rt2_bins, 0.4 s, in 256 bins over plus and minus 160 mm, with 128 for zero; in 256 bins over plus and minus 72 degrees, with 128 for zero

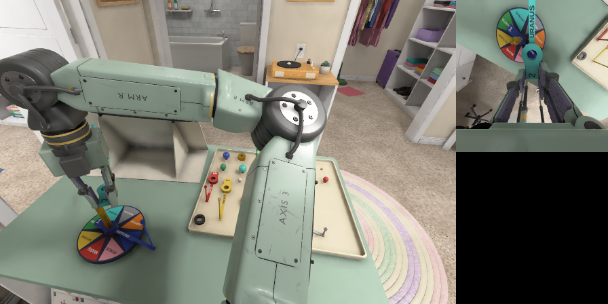R 552 233 190, 0 0 -100, 32 -95 0, 23. Base. Camera 242 -6 533, 79 -6 -61, -7 -100 0

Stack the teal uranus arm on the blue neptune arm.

0 130 156 123 128 128 127 218 128 128 128
